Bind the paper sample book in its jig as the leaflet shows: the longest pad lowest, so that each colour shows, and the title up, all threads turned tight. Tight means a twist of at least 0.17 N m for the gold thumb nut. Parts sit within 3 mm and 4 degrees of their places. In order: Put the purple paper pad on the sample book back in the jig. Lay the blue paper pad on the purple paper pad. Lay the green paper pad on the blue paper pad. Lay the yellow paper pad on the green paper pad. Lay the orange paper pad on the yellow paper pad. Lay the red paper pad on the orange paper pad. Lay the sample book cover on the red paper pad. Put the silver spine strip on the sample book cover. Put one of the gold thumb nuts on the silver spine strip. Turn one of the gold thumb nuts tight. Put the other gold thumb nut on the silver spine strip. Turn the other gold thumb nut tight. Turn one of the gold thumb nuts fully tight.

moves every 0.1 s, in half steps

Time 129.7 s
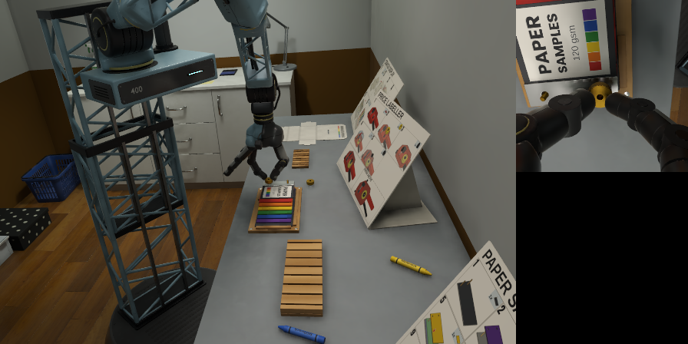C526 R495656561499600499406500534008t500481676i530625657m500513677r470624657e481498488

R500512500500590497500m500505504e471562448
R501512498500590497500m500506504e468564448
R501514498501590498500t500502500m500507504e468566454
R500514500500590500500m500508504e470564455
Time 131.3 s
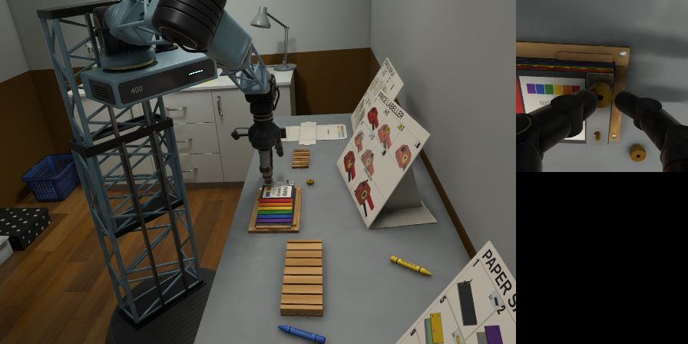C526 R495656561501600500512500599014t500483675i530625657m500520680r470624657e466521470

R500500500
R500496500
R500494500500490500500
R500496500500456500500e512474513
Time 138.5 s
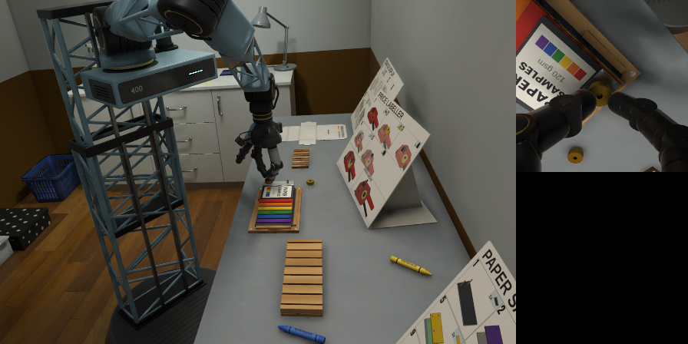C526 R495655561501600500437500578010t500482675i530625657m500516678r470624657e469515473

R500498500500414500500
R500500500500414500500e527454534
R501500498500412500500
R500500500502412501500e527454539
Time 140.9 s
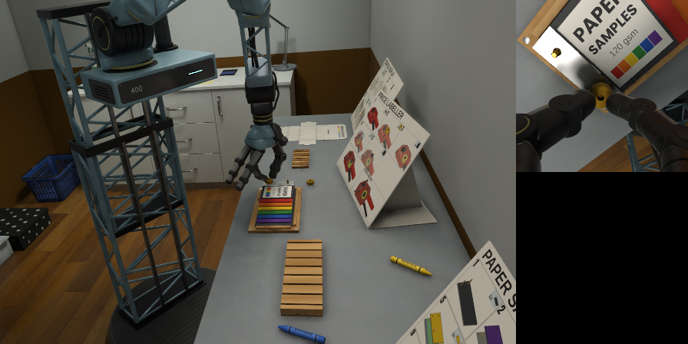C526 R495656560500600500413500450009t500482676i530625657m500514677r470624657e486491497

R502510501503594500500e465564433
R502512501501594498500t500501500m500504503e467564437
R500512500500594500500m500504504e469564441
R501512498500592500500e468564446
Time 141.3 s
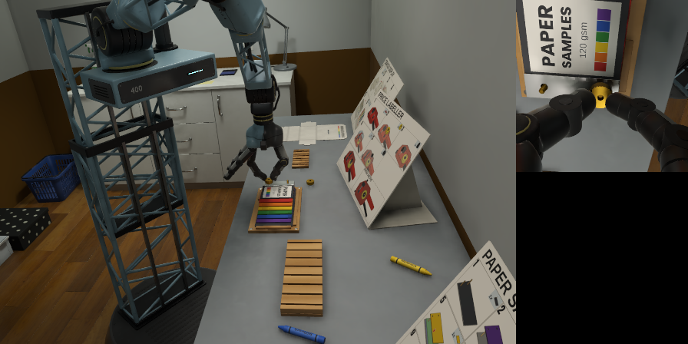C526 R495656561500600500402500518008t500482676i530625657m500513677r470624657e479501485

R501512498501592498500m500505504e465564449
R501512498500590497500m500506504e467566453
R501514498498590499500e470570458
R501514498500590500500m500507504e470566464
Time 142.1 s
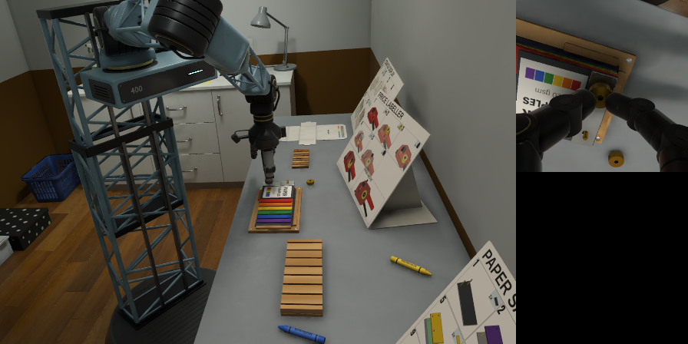C526 R495656561500600501496499600008t500482676i530625657m500513677r470624657e464524468

R498514499498590499500t500501499m500510504e470570477
R498514499499590502500e472570481
R498514499499590502500m500511504e472568481
R500514500499590502500m500511505e470570482
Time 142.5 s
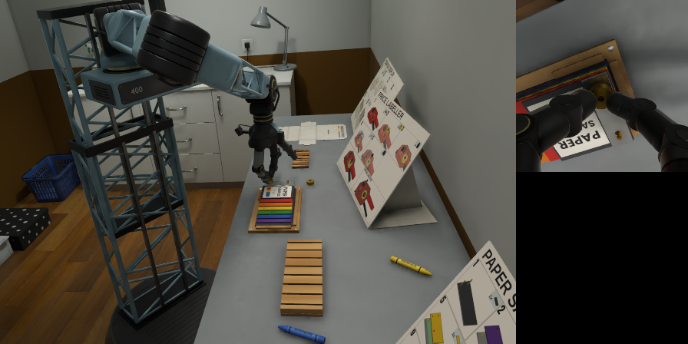C526 R495656560500600501559499581008t500483675i530625657m500514677r470624657e457536463

R500514500500590500500e469570487
R501512498500590500500e468572491
R501512498499588502500m500511505e471572494
R501514498499588502500m500511505e473568495
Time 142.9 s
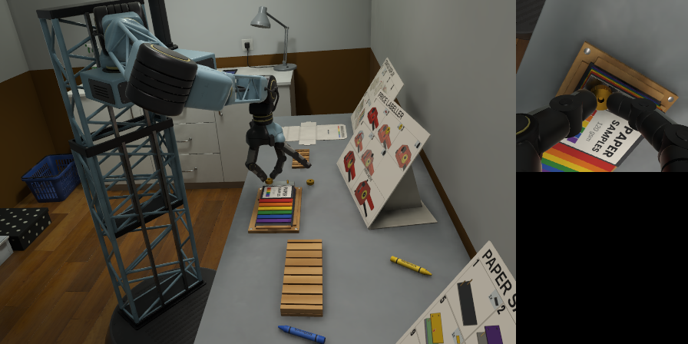C526 R495656561501600501596499527008t500483675i530625657m500514677r470624657e450550460

R501514498499590502500t500500501e473568498
R500510497499576502500m500512505e474560499
R500500497499542502500e487530500
R500494497499500502500
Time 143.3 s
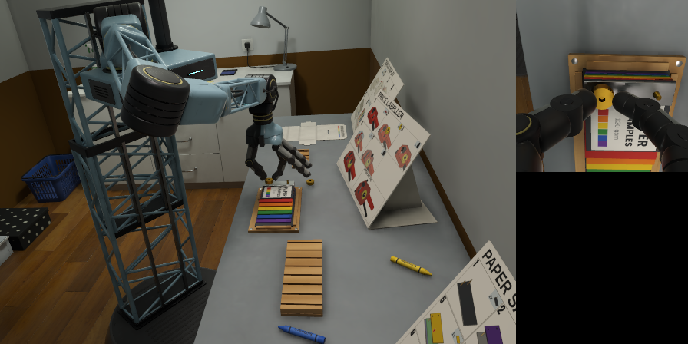C526 R495655560501600501599499485017t500483676i530625657m500523682r470624657e445560459

R500496500499454502500m500503501e520464501
R500496500500424500500m500493497
R500500500500412500500m500491496e532438506
R498500499500412500500m500493497e529444509
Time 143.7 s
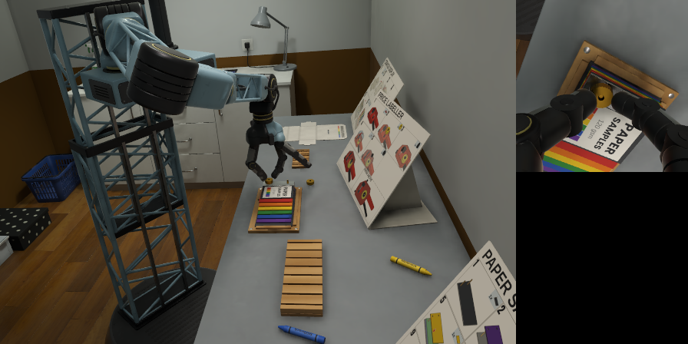C526 R495655560501600500592499540012t500483676i530625657m500518679r470624657e450549460

R498498499500412500500e528446511
R500498497500412500500
R500500500500412500500e529446515
R500500500500412500500
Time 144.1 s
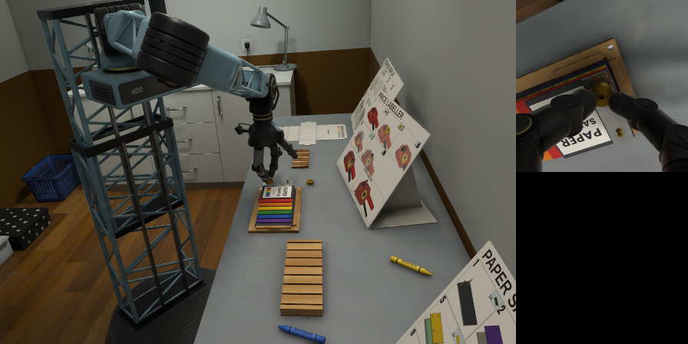C526 R495655561501600500546499589011t500483676i530625657m500516678r470624657e457537463

R500500500500412500500m500499500e528446516
R500498500500412500500
R500500500502414501500e527450521
R501500498502414501500
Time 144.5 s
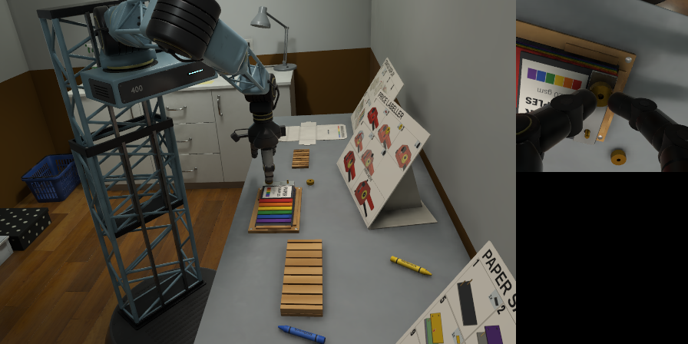C526 R495655561500600501482499598010t500483676i530625657m500516678r470624657e463525467

R501500498500412500500e527448524
R500500500500412500500e527454526
R499498502500412500500
R498498499500412500500e528450532
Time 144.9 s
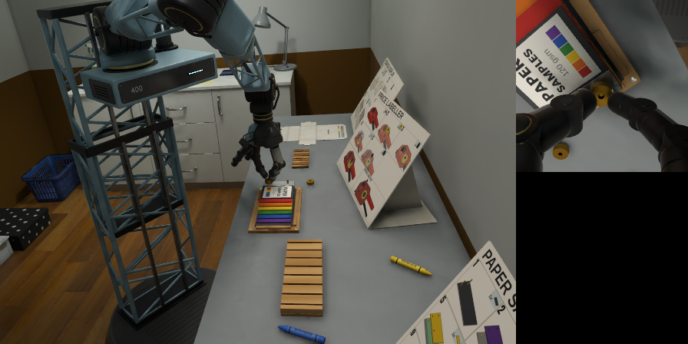C526 R495655560501600500424500565010t500483676i530625657m500516678r470624657e470514473

R500500500500412500500
R500500500500414500500e527456534
R501498498500414500500
R500498500500412500500e527454539
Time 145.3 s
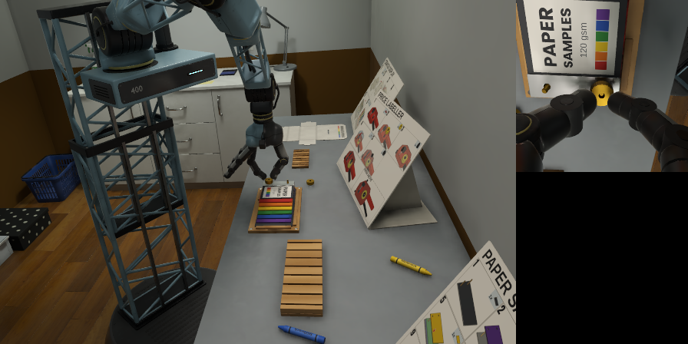C526 R495655560501600500400501504010t500483676i530625657m500516678r470624657e476503481

R500500500500410500500
R500500500500410500500e527456545
R500498500500410500500
R500498500500408500500e528456553
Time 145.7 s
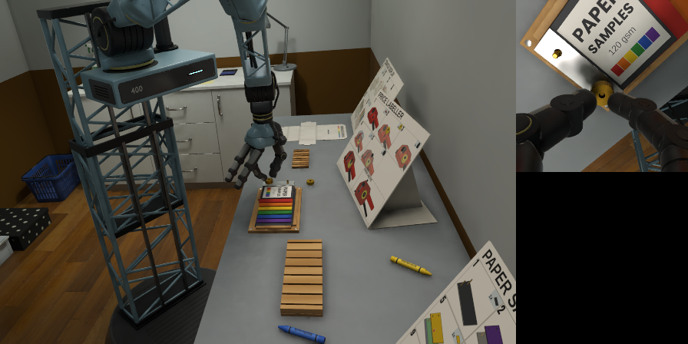C526 R495655561501600501420501439010t500483676i530625657m500516678r470624657e482494491

R500500500500408500500
R500500500500406500500e530460560
R500498500499414502500
R500498500499450502500e515478537
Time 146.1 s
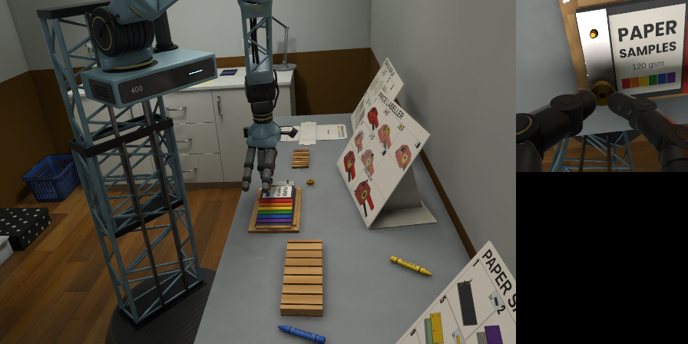C526 R495655561501600500474501404010t500483676i530625657m500516678r470624657e488485504

R500498500500484500500
R498500496
hold
R500504500t500503500m500497500
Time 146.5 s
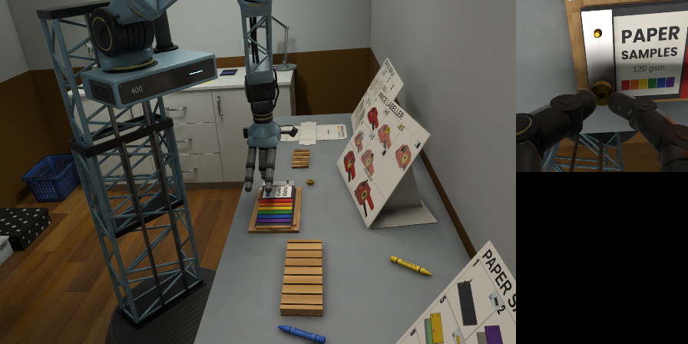C526 R495655561501600501476501403010t500483676i530625657m500515678r470624657e488484505

R500512500t500506500m500494500e510508506
R497520497e516512512
R498518499t500506500m500499500e517512514
R500524500t500504498i500499501m500496498e518518510
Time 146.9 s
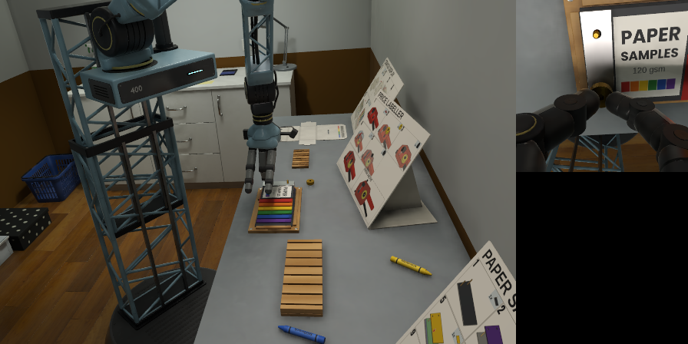C526 R495656560501600501476501403005t500486677i530625657m500514678r470624657e490484507

R498530499t500508497i500494505m500489496r500495505e521524510
R500532497499508502500t500511495i500493506m500482493r500493506e521526510
R498530499499534502500t500512495i500493506m500481493r500493506e512536489
R498530499500560503500i500492506r500492506
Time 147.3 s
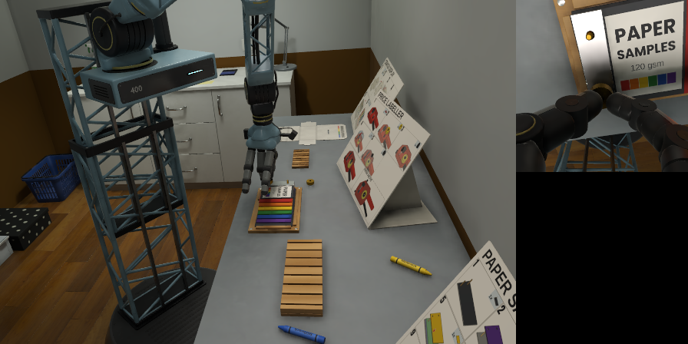C526 R495656560501600500460501408003t500488674i530618663m500514676r470618663e491483510

R498530499502576501500i500492506r500492506
R498530499500588500500i500492506r500492506
R498530499502594501500i500492505r500492505e473582418
R500532500502598501500i500492505r500493505e472584420
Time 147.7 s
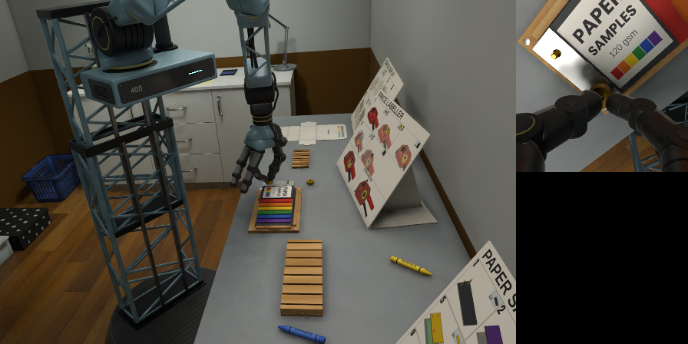C526 R495656560501600501413501451003t500488674i530607670m500514676r470608670e485491496

R500532500500598503500e473586427
R500530500500598503500i500494503r500496502e471586430
R501532498502596501500t500510497r500501499e470586437
R500532497502594501500i500495502e470582443
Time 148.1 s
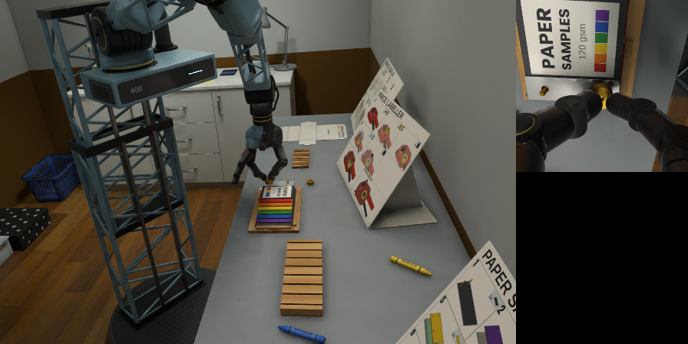C526 R495656560501600500402501521003t500488674i530600674m500514676r470605672e478502483

R501532498502594501500i500495502r500498501e471586448
R501532498502596501500e470588453
R500532497502596501500i500496502e467586453
R500532497502594501500e467586458
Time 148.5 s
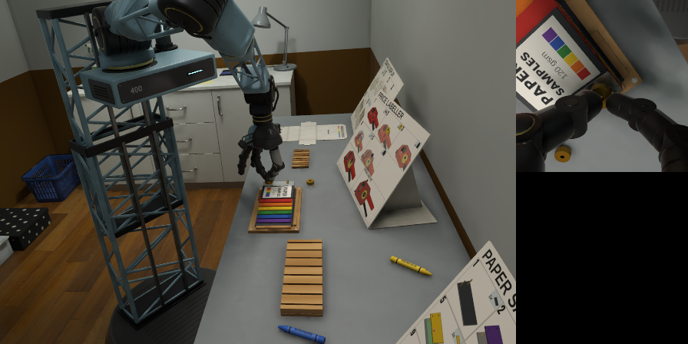C526 R495656560501600501439500579003t500488674i530596676m500514676r470602673e470514473

R500532497500592503500r500498501e467588461
R500532497500592503500e469590468
R500532497502592501500e467588471
R500532497500592500500r500498501e467588474
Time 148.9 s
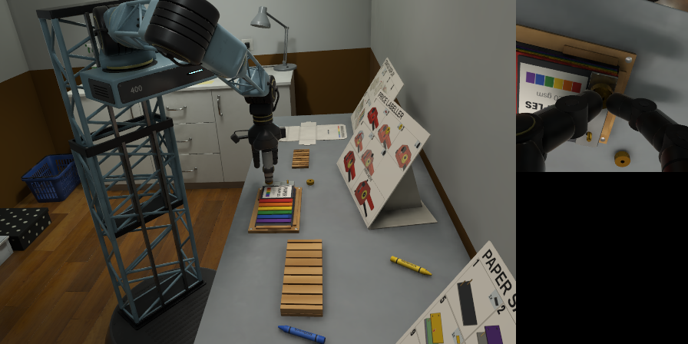C526 R495656560501600500502500600003t500488674i530594677m500514676r470601674e463527466

R500532497500590500500e466588476
R500532497502590501500e461588477
R500532497502592501500e463586481
R498532499502592501500e463584484
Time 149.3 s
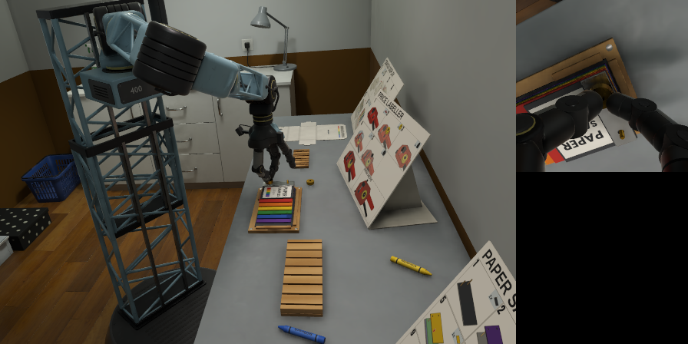C526 R495656560501600500563499577003t500488674i530594677m500514677r470600675e455541462

R498532499502592501500e462586489
R497532500502592501500e461588490
R496532502502592501500e460592494
R496532505502588501500e463592500
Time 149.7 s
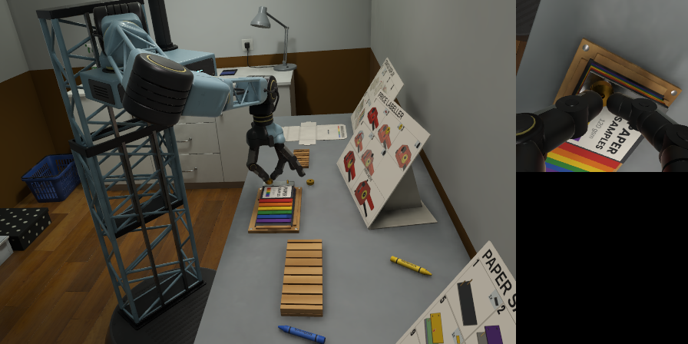C526 R495656559501600500598499522003t500489674i530594677m500515677r470599675e447554459

R497532503502560501500
hold
hold
hold
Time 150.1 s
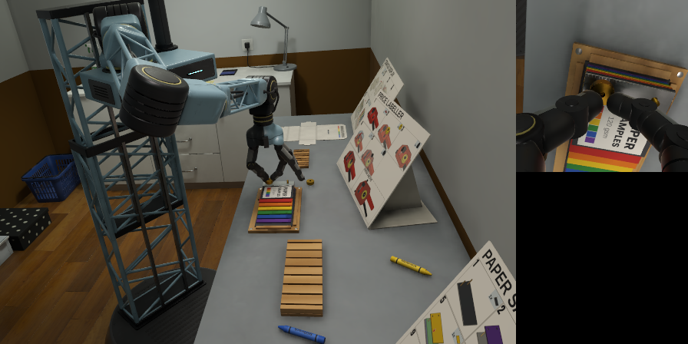C526 R495656559501600500600499505003t500489674i530594677m500515677r470599675e444560459

R496532507502542501500
R498532509502580501500e466582505
R499532507502590501500e459594507
R499532504502582501500e461588511
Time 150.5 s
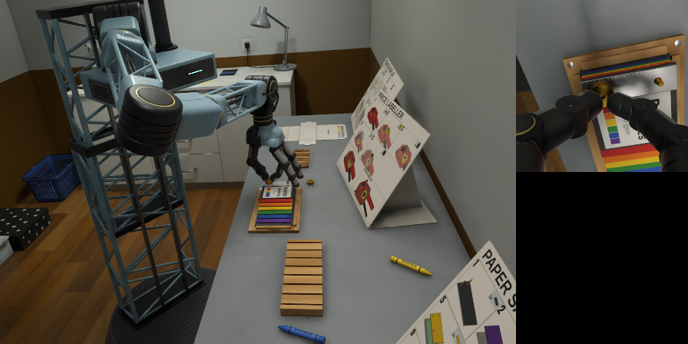C526 R495656559500600500590500456003t500489674i530594677m500515677r470599675e440569460

R499532504500578500500e470570511
R500532506500560500500e486538507
R502532504500530500500e496520505
R500532503e497516503
